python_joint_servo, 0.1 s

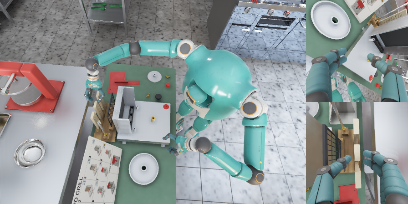R joints 61 64 -28 69 84 -82 51, 611 -390 241, 32 29 -90, 75 -66 5, 28, tips 0 -23 145, 12 22 146, -12 22 146. L joints 47 55 -32 129 -115 71 -20, 429 89 222, 34 -54 -77, -8 -83 55, 50, tips 0 34 146, 12 -33 147, -12 -33 147. Torso joints 468. Base. Camera 690 204 1174, -33 -35 -88, -78 62 5
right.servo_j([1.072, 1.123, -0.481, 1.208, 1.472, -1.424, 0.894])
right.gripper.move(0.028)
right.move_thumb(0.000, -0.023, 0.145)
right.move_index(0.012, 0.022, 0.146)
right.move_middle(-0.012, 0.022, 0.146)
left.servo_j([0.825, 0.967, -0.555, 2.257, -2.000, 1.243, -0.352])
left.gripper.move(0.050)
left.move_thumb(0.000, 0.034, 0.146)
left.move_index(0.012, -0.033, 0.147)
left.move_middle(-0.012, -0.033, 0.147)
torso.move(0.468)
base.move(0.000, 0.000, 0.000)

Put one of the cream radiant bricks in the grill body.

right.servo_j([1.065, 1.098, -0.491, 1.190, 1.453, -1.398, 0.894])
right.gripper.move(0.017)
right.move_thumb(0.000, -0.013, 0.142)
right.move_index(0.012, 0.014, 0.144)
right.move_middle(-0.012, 0.014, 0.144)
